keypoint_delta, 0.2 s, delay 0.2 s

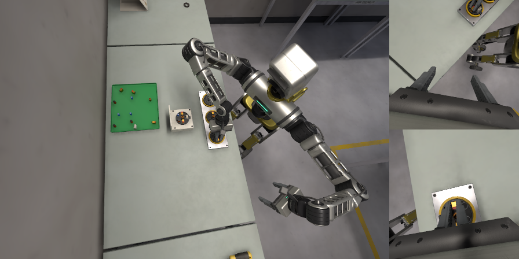R 226 912 289, 6 91 -42, -99 0 -14, 11. L 404 777 12, -27 91 32, 77 0 64, 84. Base. Camera 953, 10 93 34, 99 -10 0

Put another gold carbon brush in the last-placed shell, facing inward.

R500500500515501501486501497 L500499500 B500500500
